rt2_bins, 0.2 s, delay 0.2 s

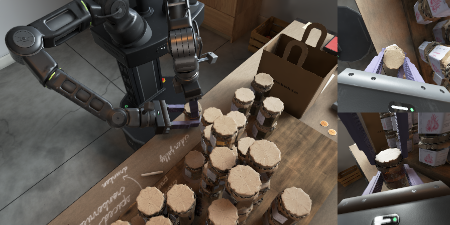R 472 -214 50, 50 81 -29, 85 -52 0, 55. L 470 -217 105, 5 8 -100, 85 -53 0, 53. Camera 822 -588 752, -48 37 -80, 68 72 -8

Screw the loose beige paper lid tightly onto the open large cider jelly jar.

0 128 128 128 128 128 128 149 127 128 128 127 129 128 154
